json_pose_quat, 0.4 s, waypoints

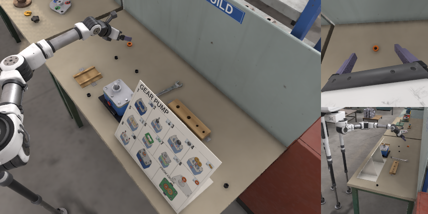R 906 428 118, 72 17 -67, 25 -97 2, 110. Base. Camera 372 -506 998, 38 42 -82, 77 -63 3
{"arm": {"position": [0.906, 0.428, 0.118], "rotation": [0.042, -0.906, -0.117, -0.405], "gripper": 0.110}, "base": [0.000, 0.000, 0.000]}

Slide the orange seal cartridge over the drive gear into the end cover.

{"arm": {"position": [0.949, 0.441, 0.075], "rotation": [0.105, -0.861, -0.220, -0.446]}}
